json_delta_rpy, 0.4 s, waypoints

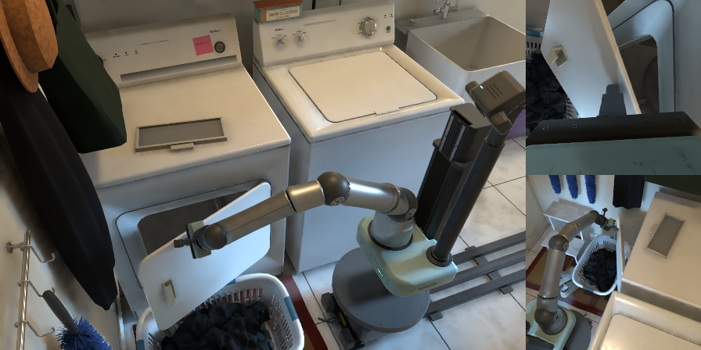R 775 -118 723, 37 -60 -71, 1 -76 65, 0. Base. Camera 806 782 1851, -23 -69 -69, -95 32 0

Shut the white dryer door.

{"arm": {"position": {"x": 11.2, "y": -55.0, "z": -0.8}, "rotation": {"roll": -1.4, "pitch": -2.4, "yaw": 1.8}}}
